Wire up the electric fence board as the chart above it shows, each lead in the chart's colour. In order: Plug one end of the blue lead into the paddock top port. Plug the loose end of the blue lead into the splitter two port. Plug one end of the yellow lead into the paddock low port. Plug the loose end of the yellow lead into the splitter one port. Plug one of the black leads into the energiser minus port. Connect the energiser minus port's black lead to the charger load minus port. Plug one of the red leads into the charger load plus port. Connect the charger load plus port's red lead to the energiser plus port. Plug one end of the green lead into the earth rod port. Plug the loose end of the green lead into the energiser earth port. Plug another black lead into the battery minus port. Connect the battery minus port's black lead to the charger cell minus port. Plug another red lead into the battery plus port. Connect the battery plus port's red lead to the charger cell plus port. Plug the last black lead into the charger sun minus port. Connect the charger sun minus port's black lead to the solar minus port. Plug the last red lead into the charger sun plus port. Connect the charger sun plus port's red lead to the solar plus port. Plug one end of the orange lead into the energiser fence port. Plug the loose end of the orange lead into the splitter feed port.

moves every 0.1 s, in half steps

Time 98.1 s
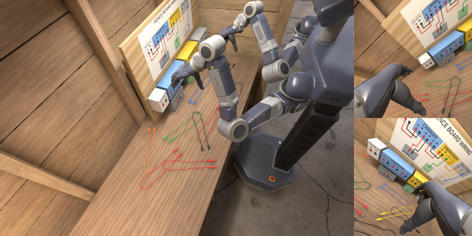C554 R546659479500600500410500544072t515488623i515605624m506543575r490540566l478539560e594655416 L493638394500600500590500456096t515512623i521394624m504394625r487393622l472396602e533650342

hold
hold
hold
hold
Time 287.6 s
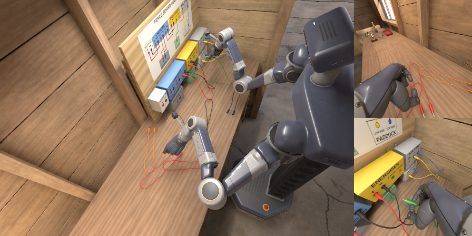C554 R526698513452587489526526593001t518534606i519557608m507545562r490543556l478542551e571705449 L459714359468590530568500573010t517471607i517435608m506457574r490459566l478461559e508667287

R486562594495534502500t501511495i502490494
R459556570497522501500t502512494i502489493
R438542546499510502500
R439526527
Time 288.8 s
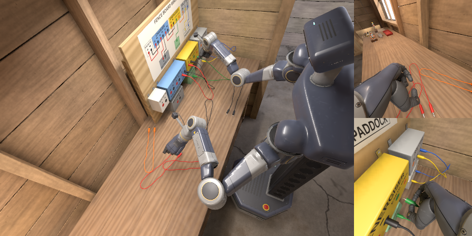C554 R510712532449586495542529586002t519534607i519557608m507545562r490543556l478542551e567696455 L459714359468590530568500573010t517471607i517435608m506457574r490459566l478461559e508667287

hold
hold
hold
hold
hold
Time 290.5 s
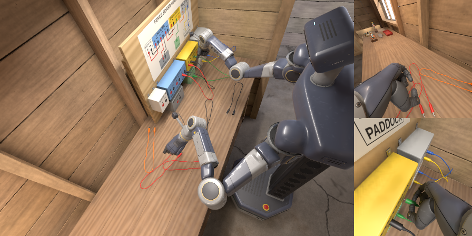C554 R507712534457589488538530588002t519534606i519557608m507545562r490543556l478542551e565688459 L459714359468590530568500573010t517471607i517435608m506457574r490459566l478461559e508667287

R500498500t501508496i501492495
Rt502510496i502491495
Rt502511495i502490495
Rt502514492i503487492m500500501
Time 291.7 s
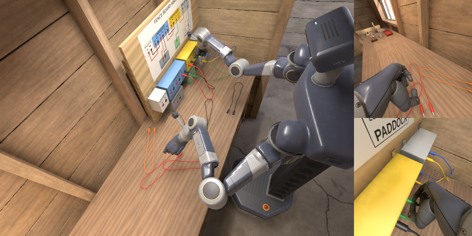C554 R504712535457590488539530587000t517537605i518558608m507545563r490543556l478542551e564683461 L459713359468590530568500573010t517471607i517435608m506457574r490459566l478461559e508667287

R485490500
hold
R494494500
R504496500
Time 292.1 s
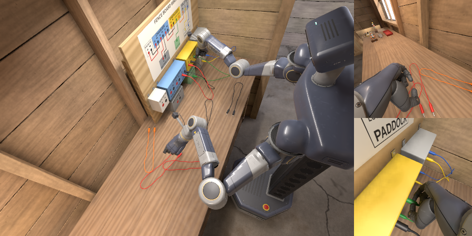C554 R504712535457589488538530587000t518537606i518558608m507545563r490543556l478542551e564684461 L459713359468590530568500573010t517471607i517435608m506457574r490459566l478461559e508667287

R509498499
R511498500t504527479
hold
Rt503526479i507473478
hold
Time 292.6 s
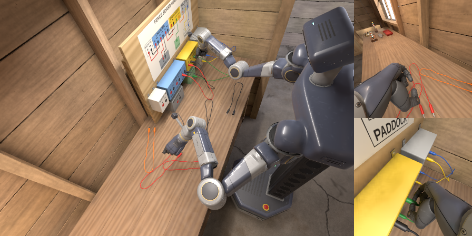C554 R504712535457589488537530588000t519537606i518558608m507545563r490543556l478542551e564686460 L459714359468590530568500574010t517471607i517435608m506457574r490459566l478461559e508667287

Rt503527478i507472477
R504498500 B500500500
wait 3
R503498499
hold
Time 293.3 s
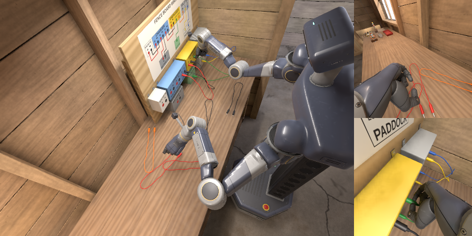C554 R504712535457589488537530588000t518537606i518558608m507545563r490543556l478542551e564686460 L459714359468590530568500573010t517471607i517435608m506457574r490459566l478461559e508667287

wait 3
Rt501515490i503484490
Rt500499500i500499500
Rt500499500i500501500
Rt500498500i499503500
Rt500497499i499503499
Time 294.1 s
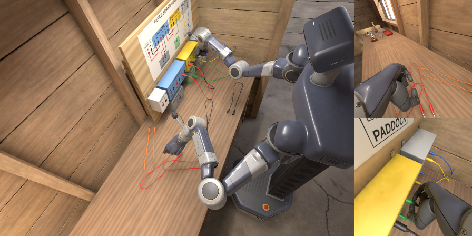C554 R505712535457589488538530588003t518535606i518560609m507545563r490543556l478542551e564686460 L459714359468590530568500573010t517471607i517435608m506457574r490459566l478461559e508667287

Rt500493500i499506499m500499503r500499502l500499501
Rm500499506r500500504l501498505
Rt500497501r500499504l500499503
Rt499500500i500501500m500500506r500497504l501498506
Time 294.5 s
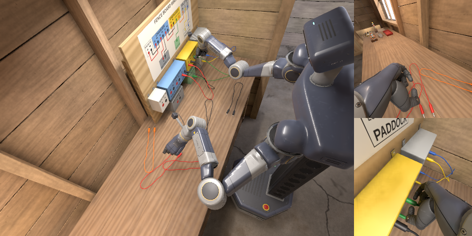C554 R504712535457589488537530588011t518528606i517565608m507544568r490543559l478540554e564686460 L459714359468590530568500574010t517471607i517435608m506457574r490459566l478461559e508667287

Rm500500505r500497504
R506494500m500499505r500499504
R512488503r500501503l500500502
R516480502r500500502
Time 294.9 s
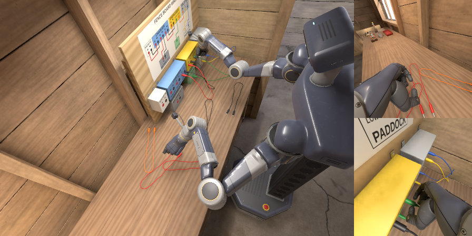C554 R505711536457589488537530588010t517529606i518565608m507543573r490540564l479539558e565686460 L459714359468590530568500574010t517471607i517435608m506457574r490459566l478461559e508667287

R518472499r500500502
R525468486
R534466469502498501500
R541474441504496500500
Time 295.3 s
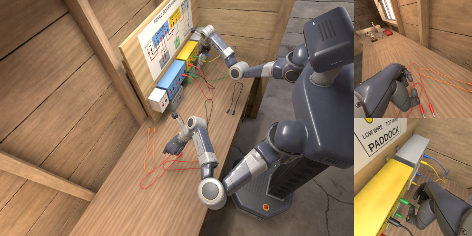C554 R510705533456589488537530588010t517529606i518565608m507543574r490540566l478539559e565688459 L459714359468590530568500574010t517471607i517435608m506457574r490459566l478461559e508667287

R544484412508494501500
R543494392507492503500
R542502385507492503500
R537512381507492503500
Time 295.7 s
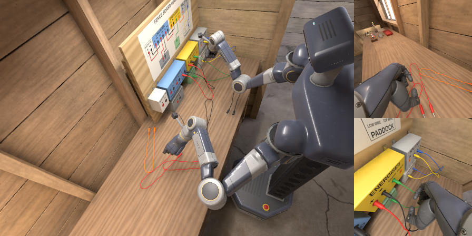C554 R519703512455589492532525591010t517529606i518565608m507543574r490540566l478539559e569705446 L459714359468590530568500574010t517471607i517435608m506457574r490459566l478461559e508667287

R529522380507492503500
R522530382507492503500
R515538383507490503500
R510544383507490503500
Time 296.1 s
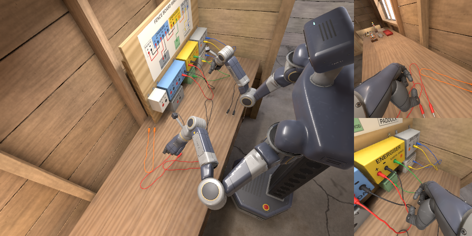C554 R524709487453588495526519595010t517529606i518566608m507543574r490540566l478539559e580719431 L459714359468590530568500574010t517471607i517435608m506457574r490459566l478461559e508667287

R506548384507492503500
R505548386507492503500
R507548386507490505500
R509546387507490505500
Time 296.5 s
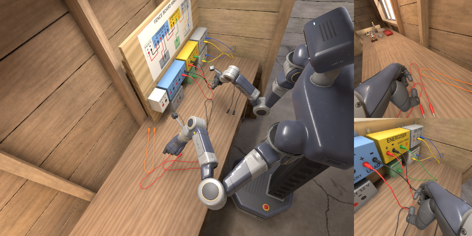C554 R526719462450587498519514597010t517529606i518565608m507543574r490540566l478539559e597729420 L459714358468590530568500574010t517471607i517435608m506457574r490459566l478461559e508667287

R508546389507492505500
R506546388507492505500
R504548387507490505500
R503546387509490506500
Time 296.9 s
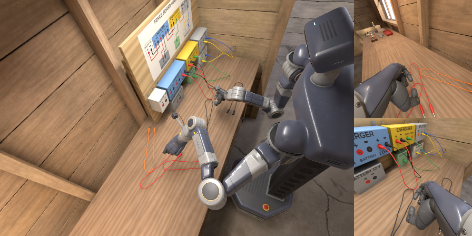C554 R527729437447585499513508599010t517529606i518565608m507543574r490540566l478539559e613732417 L459714358468590530568500574010t517471607i517435608m506457574r490459566l478461559e508667287

R496542386509490506500
R483538387506490507500
R469532390506490507500
R462530401507492505500
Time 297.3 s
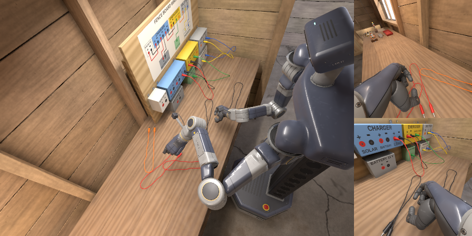C554 R523738413443582501505502600010t517529606i518565608m507543574r490540566l478539559e612732416 L459714358468590530568500574010t517471607i517435608m506457574r490459566l478461559e508667287

R466534417505494504500
R475536445503494503500
R489534474
R500526496
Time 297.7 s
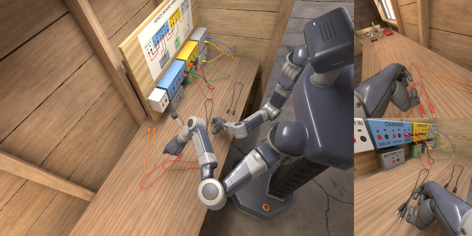C554 R517745400441581502502499600010t517529606i518566608m507543574r490540566l478539559e607731414 L458714358468590530568500574010t517471607i517435608m506457574r490459566l478461559e508667287

R504514501
hold
R502500501
hold
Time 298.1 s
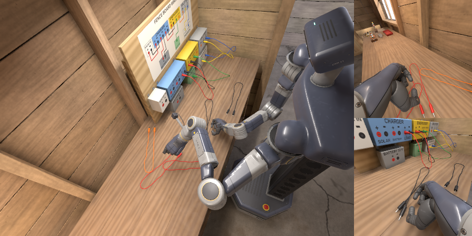C554 R517747400441581501501500600010t517529606i518565608m507543574r490540566l478539559e607731414 L459714358468590530568500573010t517471607i517435608m506457574r490459566l478461559e508667287

hold
hold
R482512501499502502500t500505500i500495500
R461526501499506502500
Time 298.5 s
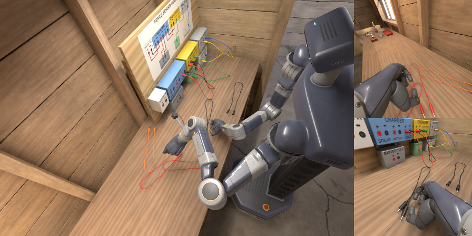C554 R514749400441581502502500600007t517531606i518563608m507543574r490540566l478539559e606731414 L459714358468590530568500574010t517471607i517435608m506457574r490459566l478461559e508667287

R459526501500506500500i500495500
R468522500498504499500i500495500
R485526500i500495500
R497528501t500501500i500495500
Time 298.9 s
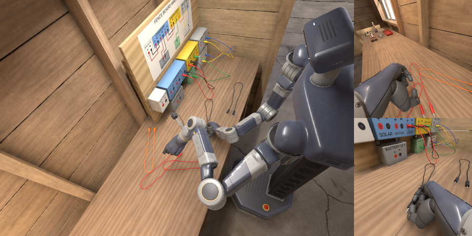C554 R508755399441581503505501600001t517534606i518557608m507543574r490540566l478539559e601730412 L458714358468590530568500574010t517471607i517435608m506457574r490459566l478461559e508667287

R504526501t500502500i500495500
R504518501t501503500i501495499
R508516501t499503501i500496501
R514514502501500498500i500498501
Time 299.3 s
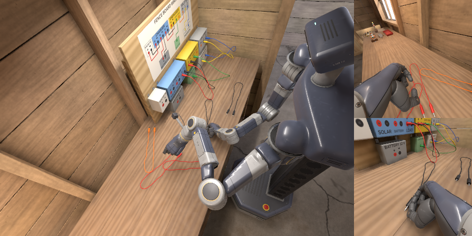C554 R508757399440580502505501600000t520538606i519551607m507543574r490540566l478539559e602730412 L459714358468590530568500574010t517471607i517435608m506457574r490459566l478461559e508667287

R525514502t498502501
R537514500t498503501
R546514499t498504500
R550514499
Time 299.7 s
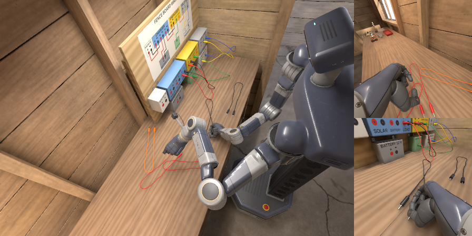C554 R515758399440580502505501600000t520540606i519552608m507543574r490540566l478539559e606731414 L459714358468590530568500573010t517471607i517435608m506457574r490459566l478461559e507667287

R542508498t498500500
R533510498t498503498i501495497m500500499r500500499l501500499
R519508501t498508495i502490494m500500497r500500497l501500497
R510508502t498510494i502488492
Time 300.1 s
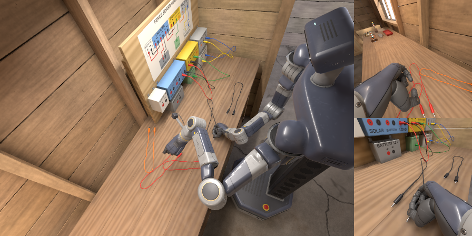C554 R520758399441580502505501600000t521541605i519551608m507543572r490540564l479539557e610731415 L459714358468590530568500573010t517471607i517435608m506457574r490459566l478461559e507667287

Ri502489493m500500497r500500497
Rt498510494m500500497r500500497l501501498
Rm500500497l501501498
R504502501t498509495i501491494l500500498
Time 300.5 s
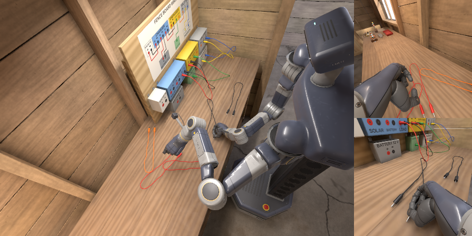C554 R520758399441581502505501600000t521541605i520551608m507543568r490540561l479540555e610731415 L459714358468590530568500574010t517471607i517435608m506457574r490459566l478461559e508667287

R504496501t497501498i500499497m500500501r500500501l501500501
R504484501t497492502i498510500m500500505r500501504l500499504
R502470501500498500500t497487501i497515500m500500506r500500504
R503456508501492498500i498512501m500500502r500501503l500500504
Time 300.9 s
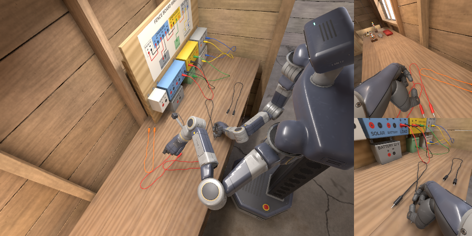C554 R520754399441581502504501600005t518532606i518562607m507543573r490540564l479539558e610731415 L459714358468590530568500573010t517471607i517435608m506457574r490459566l478461559e508667287

R504444521500482494500m499500502r500500502l500500502
R503434540500472489500t500499500
R503426557501460487500
R504428564503454486500
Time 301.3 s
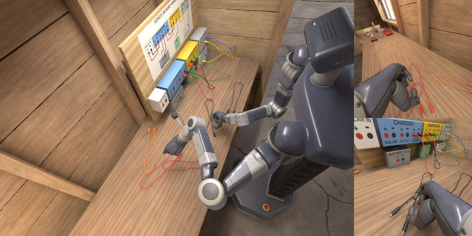C554 R520740408450586489480501598010t517529606i517565608m506543574r490540566l479539560e614732417 L459714358468590530568500573010t517471607i517435608m506457574r490459566l478461559e508667287

R504438560505458487500
R503452546504466489500
R502466533503476493500
R501480520503486497500
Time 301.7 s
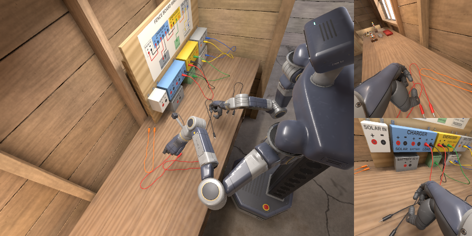C554 R521730417459589481458501591010t517529606i517565608m506543574r490540566l479539560e615732417 L459714358468590530568500574010t517471607i517435608m506457574r490459566l478461559e508667287

R503492510503494499500
hold
R504498501
hold
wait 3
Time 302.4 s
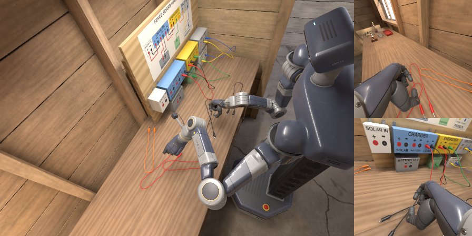C554 R521730418460590481457500590010t517529606i517565608m506543574r490540566l479539560e614732417 L459714358468590530568500573010t517471607i517435608m506457574r490459566l478461559e508667287

R501500498500490500500
R500500496499480502500
R500500496499470502500
R499500493499462502500
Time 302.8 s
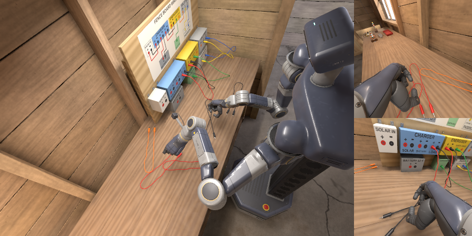C554 R520730416463589475445500584010t517529606i517565608m506543574r490540566l479539560e617732417 L459714358468590530568500574010t517471607i517435608m506457574r490459566l478461559e508667287

R498504488497454503500
R498510484497450503500
R499516480497448503500
R502520479497448503500
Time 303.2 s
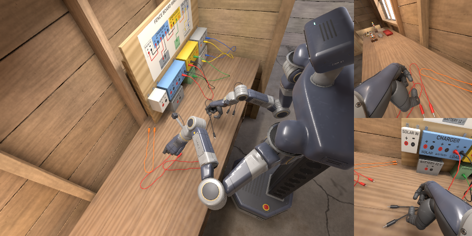C554 R520732412473588461419501558010t517529606i517565608m506543574r490540566l479539560e620732417 L459714358468590530568500573010t517471607i517435608m506457574r490459566l478461559e508667287

R503522477497450503500
R501528477497448503500
R497534480497448501500
R496538483497450501500
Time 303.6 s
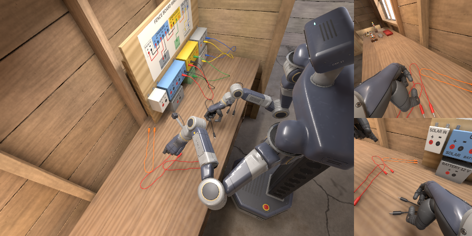C554 R520738407489587452403501523010t518529606i517565608m506543574r490540566l479539560e619732417 L459714358468590530568500574010t517471607i517435608m506457574r490459566l478461559e508667287

R498540488497454501500
R499538493497462501500
R500528496497474501500
R500516496497482501500
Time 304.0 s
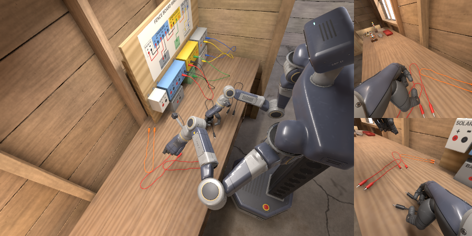C554 R520746405503586449400500495010t518529606i517565608m506543574r490540566l479539560e614732417 L459714358468590530568500574010t517471607i517435608m506457574r490459566l478461559e508667287

R501508498500490500500
hold
hold
R507516483499498502500
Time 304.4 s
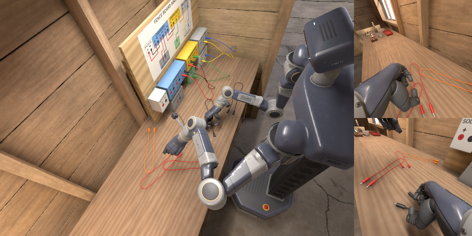C554 R520747405505586449400500491010t518529606i517565608m506543574r490540566l479539560e613732418 L459714358468590530568500574010t517471607i517435608m506457574r490459566l478461559e508667287

R509530467499496502500
R509532463500496500500
R506526470
R504522484499498502500
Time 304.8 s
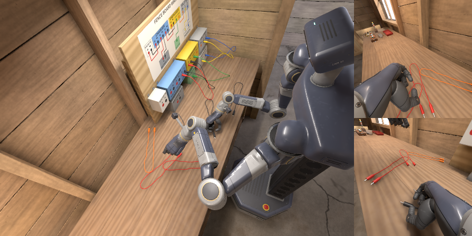C554 R521754398506586449401500488010t518529606i517565608m506543574r490540566l479539560e617732417 L459714358468590530568500574010t517471607i517435608m506457574r490459566l478461559e508667287

R504522495
R502520501
R502516501
R502512501
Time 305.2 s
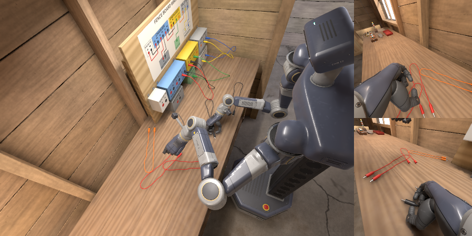C554 R521758397506586449401499487010t518529606i517565608m506543574r490540566l479539560e618732417 L459714358468590530568500574010t517471607i517435608m506457574r490459566l478461559e508667287

R502510501
hold
hold
hold
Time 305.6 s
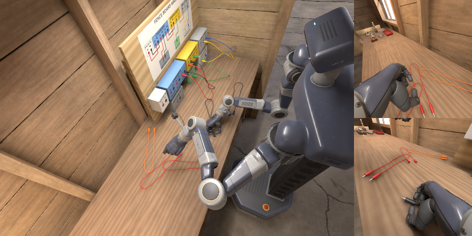C554 R521759397506586449401499487010t518529606i518565608m506543574r490540566l479539560e618732417 L459714358468590530568500574010t517471607i517435608m506457574r490459566l478461559e508667287

Rt499504500i500496500
hold
Rt500504500i501495500
Ri501495500
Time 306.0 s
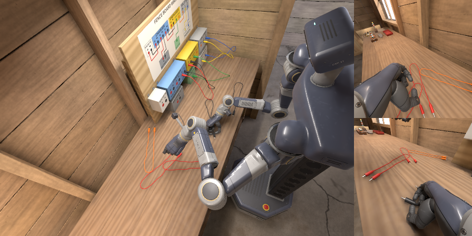C554 R521759397506586449401499488005t518533606i518562608m506543574r490540566l479539560e618732417 L459714358468590530568500574010t517471607i517435608m506457574r490459566l478461559e508667287

Ri501495500
Rt499502500i500495500
Rt499500500i500498499
Rt500505498i501494497m500500498r500500498l500500498
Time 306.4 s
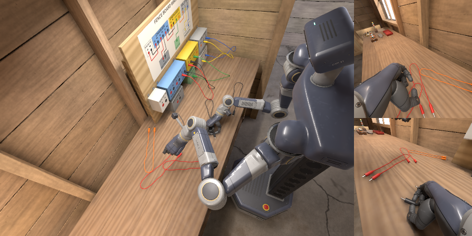C554 R521759397506586449401499488002t518534606i518558608m506543574r490540566l479539560e618732417 L459714358468590530568500574010t517471607i517435608m506457574r490459566l478461559e508667287

R504502500t501510495i502489494m501500497r500500497
Rt501511495i502489494m501500497l501500497
Rt501511495m500500497r500500497l501501497
Ri502490495m500500497r500500497
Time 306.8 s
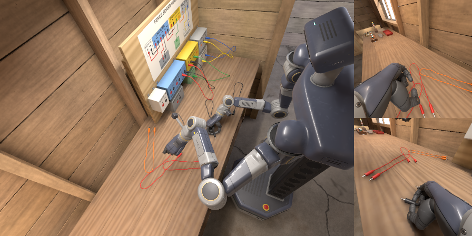C554 R521759397506586449401499488000t518535605i519557607m507543571r490540563l479539557e619732417 L459714358468590530568500574010t517471607i517435608m506457574r490459566l478461559e508667287

Rm500500497l500500498
R502500501t501511495m500500497r500500497l500500498
hold
Ri502489494m500500497r500500497l500501498
